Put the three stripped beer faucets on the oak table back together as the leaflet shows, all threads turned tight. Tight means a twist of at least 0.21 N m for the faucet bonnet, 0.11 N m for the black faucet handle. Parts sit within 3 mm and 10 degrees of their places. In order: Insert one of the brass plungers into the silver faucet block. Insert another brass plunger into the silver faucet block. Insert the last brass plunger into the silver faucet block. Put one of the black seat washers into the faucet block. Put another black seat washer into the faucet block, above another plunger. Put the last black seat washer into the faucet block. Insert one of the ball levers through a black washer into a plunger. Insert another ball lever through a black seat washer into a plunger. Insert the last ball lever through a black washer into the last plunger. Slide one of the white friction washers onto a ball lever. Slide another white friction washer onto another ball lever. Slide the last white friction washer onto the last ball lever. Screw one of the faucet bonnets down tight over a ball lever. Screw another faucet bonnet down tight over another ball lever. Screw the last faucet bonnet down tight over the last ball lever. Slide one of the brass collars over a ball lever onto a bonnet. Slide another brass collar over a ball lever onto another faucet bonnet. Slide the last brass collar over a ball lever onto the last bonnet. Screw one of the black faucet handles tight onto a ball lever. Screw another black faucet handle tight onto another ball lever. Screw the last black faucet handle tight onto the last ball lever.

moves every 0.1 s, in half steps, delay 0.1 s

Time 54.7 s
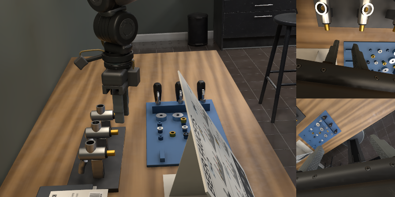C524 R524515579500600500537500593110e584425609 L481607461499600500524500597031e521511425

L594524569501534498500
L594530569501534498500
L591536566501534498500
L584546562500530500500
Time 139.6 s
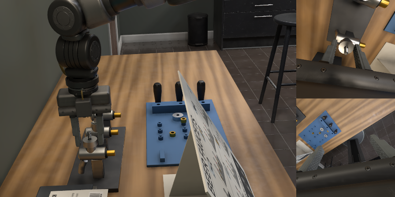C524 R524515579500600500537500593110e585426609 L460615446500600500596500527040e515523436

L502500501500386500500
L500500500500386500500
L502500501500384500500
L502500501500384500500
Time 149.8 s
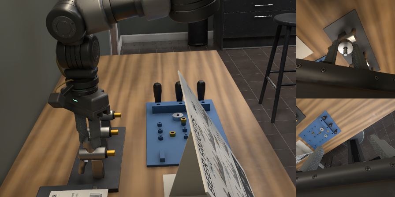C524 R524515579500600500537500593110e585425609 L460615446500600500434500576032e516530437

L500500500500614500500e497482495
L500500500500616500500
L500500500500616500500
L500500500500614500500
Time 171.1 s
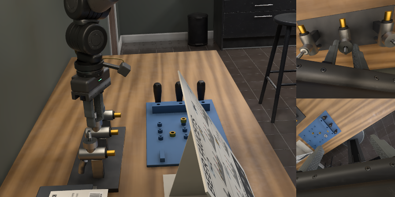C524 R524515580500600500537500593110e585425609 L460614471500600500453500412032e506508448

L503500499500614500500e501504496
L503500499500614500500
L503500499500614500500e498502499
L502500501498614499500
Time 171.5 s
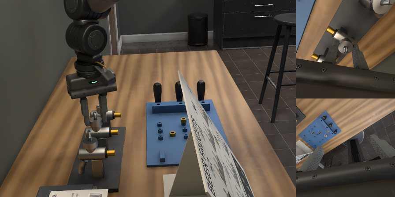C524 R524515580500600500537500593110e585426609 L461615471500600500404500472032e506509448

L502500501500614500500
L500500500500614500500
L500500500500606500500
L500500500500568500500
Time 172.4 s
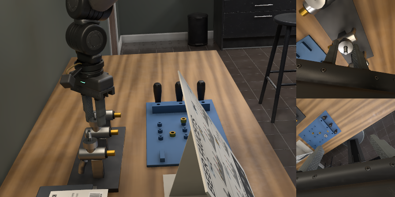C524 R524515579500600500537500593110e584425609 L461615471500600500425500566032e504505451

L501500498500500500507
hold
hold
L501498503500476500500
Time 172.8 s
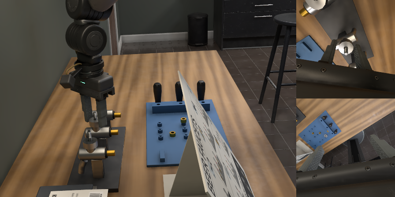C524 R524515580500600500537500593110e584425609 L461615471500600500425500567039e504505450

L501498503500432500500
L500500500500398500500
L500500500500388500500
L500500500500386500500
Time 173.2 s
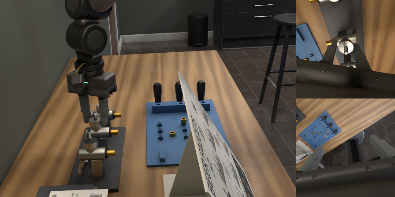C524 R524515580500600500537500593110e584425609 L461615471500600500405500532039e505507449

L500500500500386500500
L500500500498384499500
L502500501500386500500
L502500501500384500500
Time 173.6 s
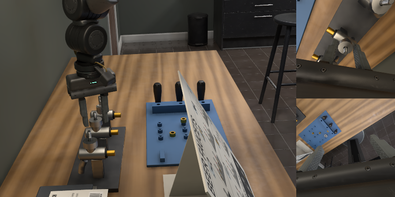C524 R524515579500600500537500593110e584425609 L461615471500600500411500454039e506511447

L503500499500386500500
L500498500500386500500
L500500500500386500500e503512497
L499500502500384500500
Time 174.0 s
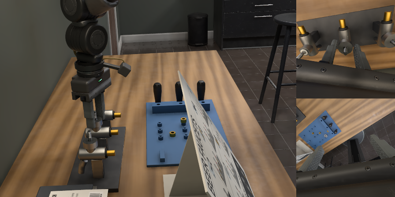C524 R524515580500600500537500593110e584425609 L461614471500600500471500404039e508515445

L499500502500386500500
L500500500500386500500
L500500500500386500500
L502500501500386500500
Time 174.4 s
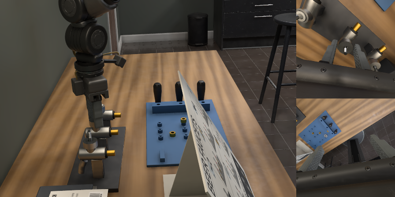C524 R524515580500600500537500593110e585425609 L461615471500600500550500413039e508518445

L502500501500386500500
L500498500500386500500
L500500500501384498500e501510503
L500500500501386498500
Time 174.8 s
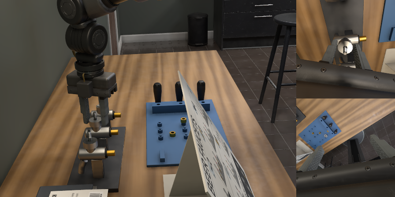C524 R524515579500600500537500593110e585425609 L461615471500600500597500476039e510522444

L500500500500386500500
L502500501500386500500
L502500501500386500500
L500498500500386500500e500502500
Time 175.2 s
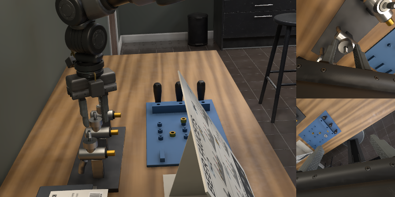C524 R524515580500600500537500593110e584425609 L461615471500600500585500553039e510525444

L499498502500386500500
L500498500500386500500e497500501
L502500501500384500500e497500501
L500500500500384500500
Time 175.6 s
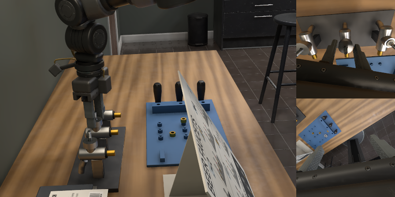C524 R524515580500600500537500593110e584425609 L461615471500600500521500598039e511526444

L500500500500386500500
L500500500500410500500
L502500501500452500500
hold
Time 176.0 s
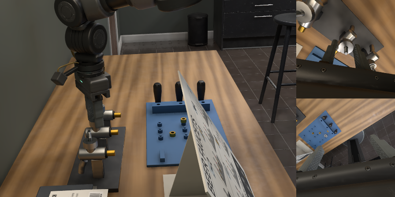C524 R524515580500600500537500593110e584425609 L461615471500600500448500585039e511527444

hold
L500500500500502500461
hold
hold
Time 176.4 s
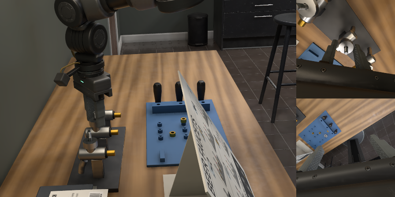C524 R524515580500600500537500593110e584425609 L461615471500600500442500582039e511527444

hold
hold
hold
L502500501500524500500
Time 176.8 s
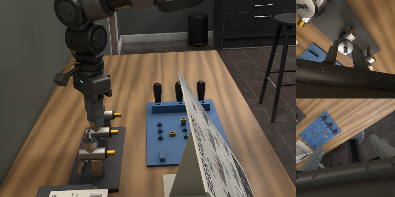C524 R524515580500600500537500593110e584425609 L460615471500600500443500582032e511527444

L502500501500566500500
L502500501500600500500e494484500
L502500501500614500500
L502500501500616500500
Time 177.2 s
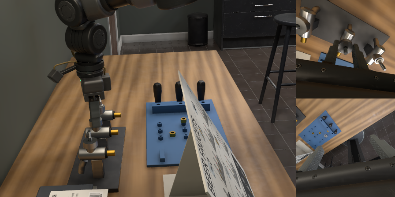C524 R524515580500600500537500593110e584425609 L460615471500600500498500600032e510525444

L502500501500616500500
L502500501500616500500
L503500499498616499500e492480504
L503500499498616499500
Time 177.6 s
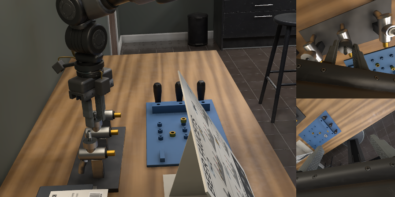C524 R524515580500600500537500593110e584425609 L460615471500600501564500577032e510523444

L503500499498614499500
L502500501500614500500
L502500501500616500500
L502500501500614500500
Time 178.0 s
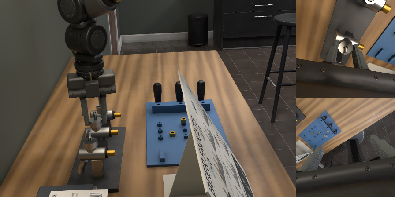C524 R524515580500600500537500593110e585425609 L461615471500600500600500498032e509519445

L503500499500616500500
L502500501500614500500e494478505
L502500501500614500500
L500500500500616500500
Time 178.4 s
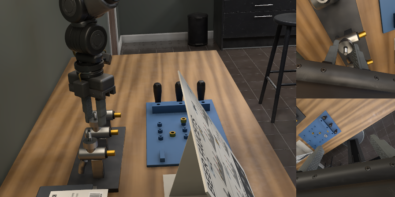C524 R524515580500600500537500593110e585425609 L461615471500600500575500434032e508517445

L500500500500616500500
L500500500500616500500
L500500500500616500500
L500500500499616502500
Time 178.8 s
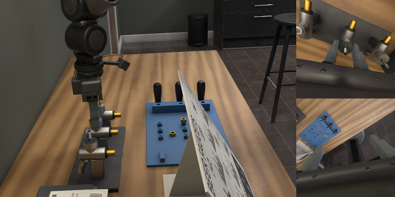C524 R524515580500600500537500593110e585425609 L461615471500600500504500400032e507513447

L500500500499616502500e493474508
L500500500500614500500e496486507
L500500500498614499500
L502500501500614500500e500496500
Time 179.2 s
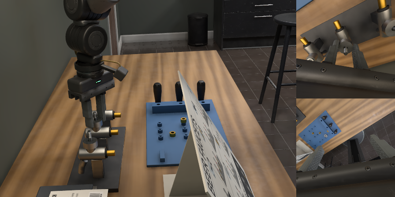C524 R524515580500600500537500593110e585425609 L461615471500600500431500428032e506509448

L502500501500616500500
L502500501500592500500e503498499
L502500501500550500500
hold
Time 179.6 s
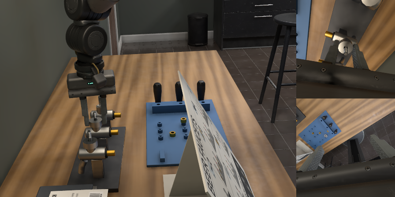C524 R524515579500600500537500593110e585425609 L461615471500600500401500490032e505508449

hold
hold
L502500501500544500500
L502500501500588500500
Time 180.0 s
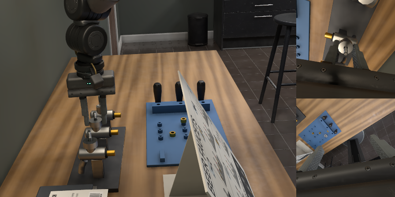C524 R524515580500600500537500593110e585425609 L461615471500600500400500494032e505509449

L502500501500612500500
L502500501500606500500
L502500501500570500500
hold
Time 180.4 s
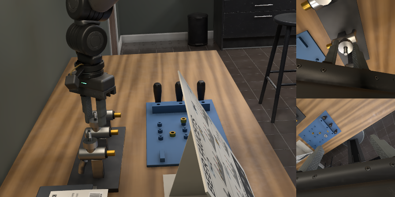C524 R524515580500600500537500593110e585425609 L461615471500600500421500562032e505506450

hold
L502500501500500500500
hold
L502500501500500500510
L502500501500498500507
hold
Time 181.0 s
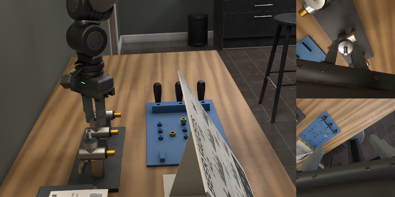C524 R524515580500600500537500593110e585425609 L461615471500600500426500567032e504505451

L500498500
L500498500500476500500
L498498499500434500500
L500500500500400500500
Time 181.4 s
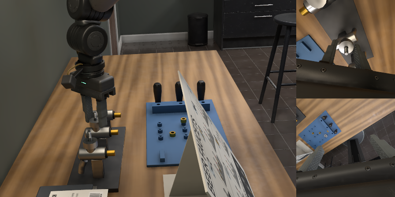C524 R524515580500600500537500593110e585425609 L461615471500600500422500562039e504505450

L500500500500386500500
L500500500500384500500
L500500500500384500500
L502500501500386500500
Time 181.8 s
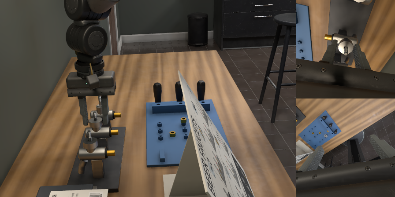C524 R524515579500600500537500593110e585425609 L461615471500600500400500493039e506509448

L502500501500386500500
L500500500500386500500
L500500500500384500500
L500498500500384500500
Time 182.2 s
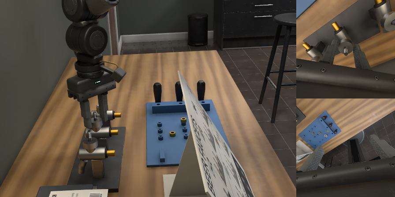C524 R524515580500600500537500593110e585425609 L461615471500600500444500417039e507514446

L500500500500386500500e506512495
L500500500500386500500
L499500502500386500500
L502500501500386500500
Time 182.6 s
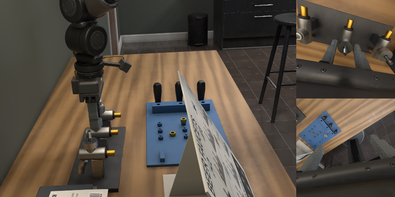C524 R524515580500600500537500593110e585426609 L460615471500600500521500402039e508518445

L502500501500384500500
L502500501500386500500
L500500500500386500500
L500498500500384500500e503508499
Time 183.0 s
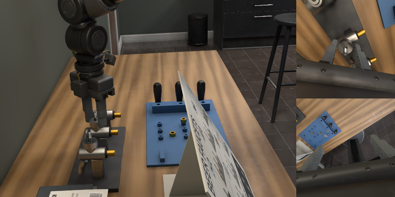C524 R524515580500600500537500593110e585426609 L461615471500600500579500439039e509520445

L500500500500384500500
L500498500500386500500
L502500501501384498500
L500500500501386498500
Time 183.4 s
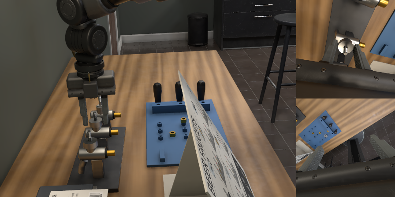C524 R524515580500600500537500593110e585425609 L461615471500600500599500516039e510523444

L500500500500386500500
L500500500500386500500e503506499
L502500501500384500500
L499498502500384500500e499502502
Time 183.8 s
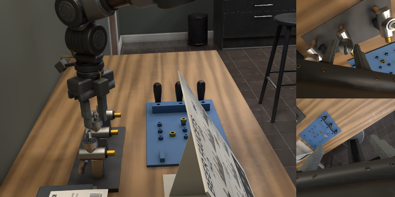C524 R524515579500600500537500593110e585425609 L461615471500600500557500582039e511526444

L501500503500386500500e497496501
L500500500500386500500
L500500500500386500500
L500500500500408500500
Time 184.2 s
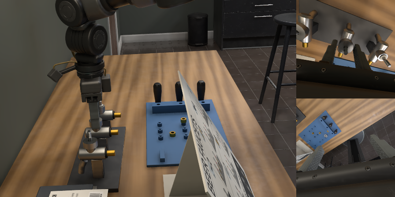C524 R524515580500600500537500593110e584425609 L461615471500600500481500598039e511526444

L502500501500452500500
L500498500500486500500
hold
L502500501500502500461
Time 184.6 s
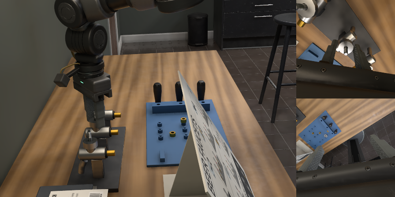C524 R524515579500600500537500593110e584425609 L461615471500600500442500582039e511527444

hold
L500500500500500500500
hold
hold
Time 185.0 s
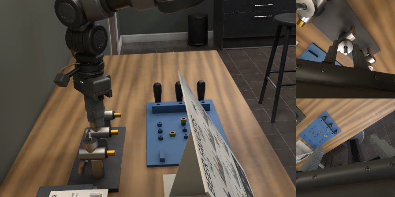C524 R524515580500600500537500593110e584425609 L461615471500600500442500582033e511528444

hold
L500500500500524500500
L500500500500568500500
L500500500500600500500
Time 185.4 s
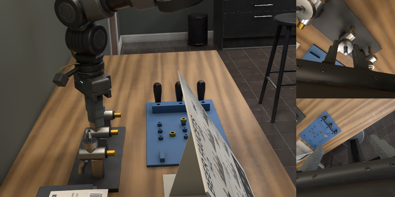C524 R524515580500600500537500593110e584425609 L461615471500600500452500588033e511527444

L500500500500612500500e494480500
L500500500500614500500
L500500500500616500500
L500500500500616500500
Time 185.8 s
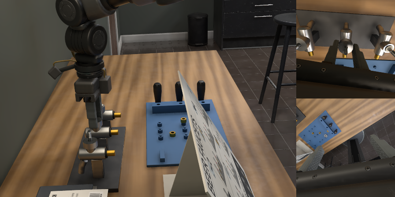C524 R524515580500600500537500593110e584425609 L461615471500600500528500596033e510524445

L500500500500616500500
L500500500500616500500
L500500500500614500500
L502500501500614500500e492478504
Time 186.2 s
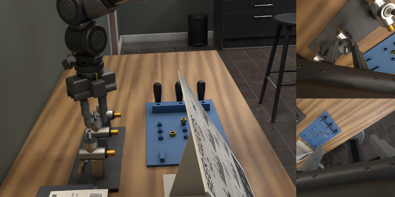C524 R524515580500600500537500593110e585425609 L461615471500600500589500546032e509522445

L502500501500616500500
L502500501500616500500
L502500501500614500500
L502500501500616500500
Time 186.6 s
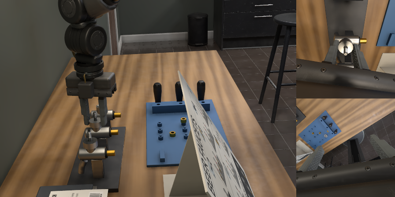C524 R524515580500600500537500593110e584425609 L461615471500600500595500468032e508518446

L502500501500614500500
L502500501500614500500
L502500501500616500500e496478505
L502500501500616500500
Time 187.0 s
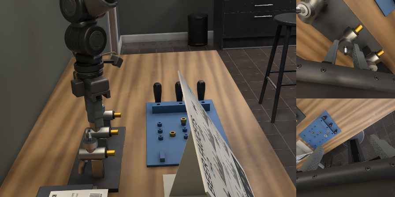C524 R524515580500600500537500593110e584425609 L460615471500600500542500409032e507515446

L502500501500614500500
L502500501500614500500
L502500501500614500500
L503500499500614500500
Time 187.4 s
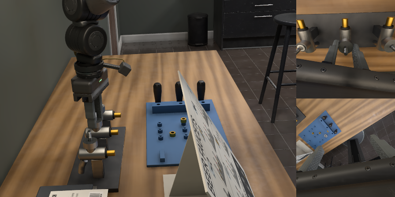C524 R524515580500600500537500593110e585425609 L460615471500600500464500407032e506511448

L503500499500614500500
L503500499500616500500e503498497
L503500499500616500500
L503500499500590500500e504506495
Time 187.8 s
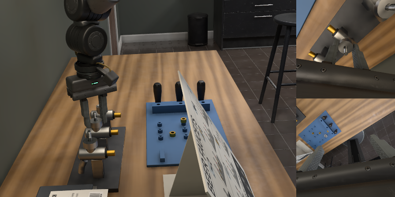C524 R524516580500600500537500593110e585426609 L460615471500600500404500471033e506509448

L503500499500548500500
L501500498500514500500
hold
hold
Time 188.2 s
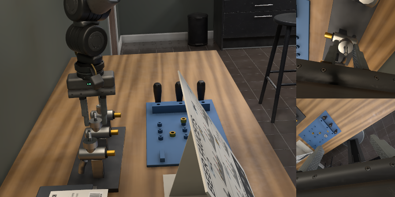C524 R524515580500600500537500593110e585425609 L461615471500600500400500492032e506509448

L501500498500544500500
L501500498500588500500
L501500498500614500500
L501500498500608500500
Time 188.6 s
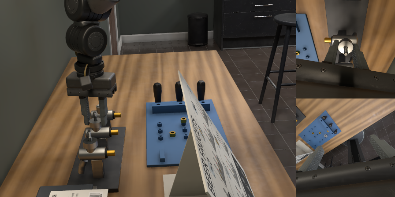C524 R524515580500600500537500593110e585425609 L461615471500600501408500540033e505507449

L501500498497570501500
L501500498497528501500
hold
hold
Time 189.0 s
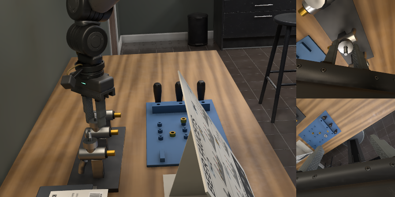C524 R524515580500600500537500593110e585425609 L461615471500600500425500566033e504506450

L500500500500500500510
L500500500500500500507
hold
hold
L500498500500492500500
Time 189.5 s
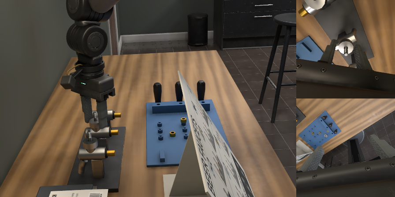C524 R524515579500600500537500593110e585425609 L461615471500600500425500567043e504506450

L502498501500454500500
L502500501500412500500
L500500500500390500500
L500500500500384500500
